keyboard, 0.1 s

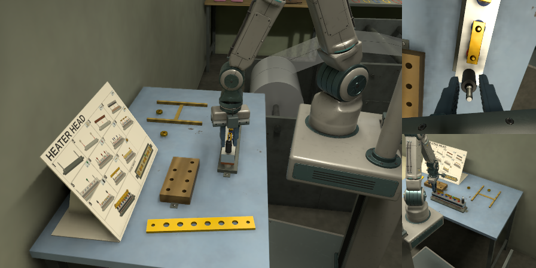R 85 596 887, 0 100 0, 99 0 12, 27. Base. Camera 702, 0 54 84, 100 1 0

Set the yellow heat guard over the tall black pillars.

> a1 r19 s2 q1
